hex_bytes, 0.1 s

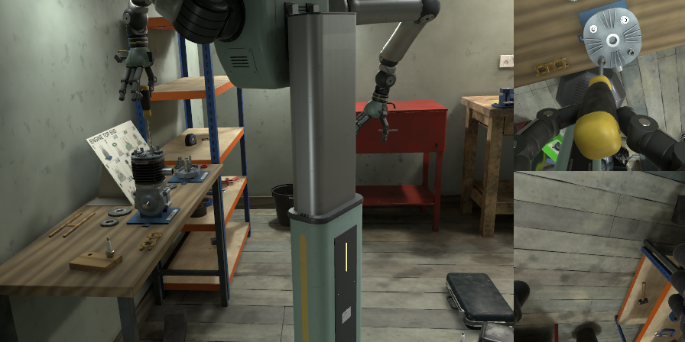R 419 394 1838, -23 96 13, -96 -21 -18, 117, tips 0 -68 145, 23 67 147, 0 67 147, -23 67 147. L -374 154 1557, 1 100 0, 45 0 89, 24, tips 0 21 144, 23 -82 144, 0 -21 146, -23 -77 145. Base. Camera 596, -1 27 96, 100 5 0

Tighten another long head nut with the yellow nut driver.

800800800800800800111800800800800800800800800800800800800807808801801803AB7EC7800800800800800800800800800800800800800800800
